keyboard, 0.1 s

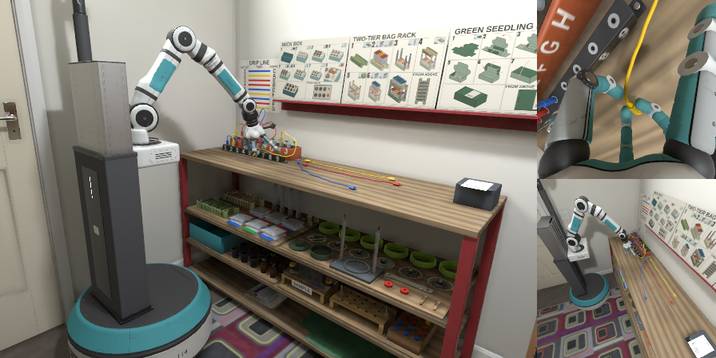R -39 335 1727, 23 94 25, -74 34 -59, 25, tips 0 -19 133, 111 -36 131, 12 17 134, -13 18 135, -112 -36 129. Base. Camera 1173, 1 27 96, 100 -2 0

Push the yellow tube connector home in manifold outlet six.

> a1 r5 x16 middle -1 0 -1 ring 1 -1 -1
